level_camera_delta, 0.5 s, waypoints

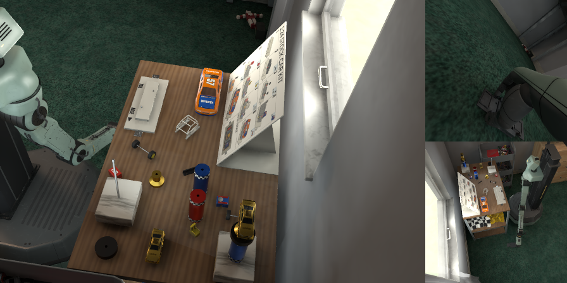R -264 1829 1469, 21 98 -4, 31 -3 95, 31, tips 19 21 149, 20 89 150, 8 52 89, -13 49 79. Camera 1850, 7 77 63, 100 -9 0

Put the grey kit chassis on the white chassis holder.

R500474500500500500483t502523496i503477495m500500492r500500494
